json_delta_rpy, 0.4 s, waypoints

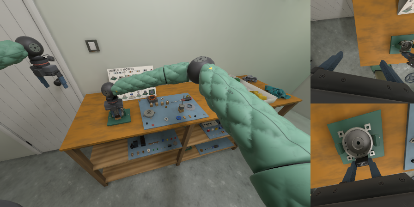R 653 322 931, 0 0 -100, 32 -95 0, 35. L 656 652 1149, 0 0 -100, 0 -100 0, 110. Camera 148 16 1461, 78 5 -63, 7 -100 1

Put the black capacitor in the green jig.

{"right": {"position": {"x": 0.3, "y": 0.0, "z": -7.6}, "grip": 0.45}, "left": {"position": {"x": 0.1, "y": 0.1, "z": -0.1}, "rotation": {"roll": -0.1, "pitch": 0.0, "yaw": 0.0}}}
